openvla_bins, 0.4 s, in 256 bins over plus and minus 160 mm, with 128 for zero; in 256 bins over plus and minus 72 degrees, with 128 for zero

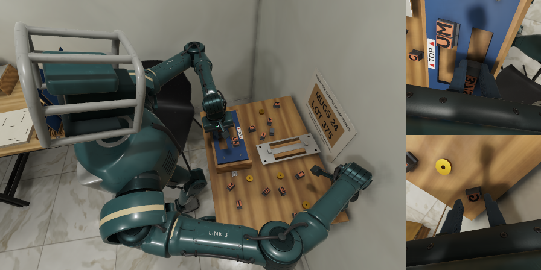R 442 224 744, 18 54 82, 47 -78 41, 37. L 76 -4 897, 20 48 86, -97 21 11, 23. Base. Camera 856, -14 -53 -84

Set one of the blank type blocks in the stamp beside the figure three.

128 128 128 128 128 128 86 128 130 135 128 128 128 32 128 128 128
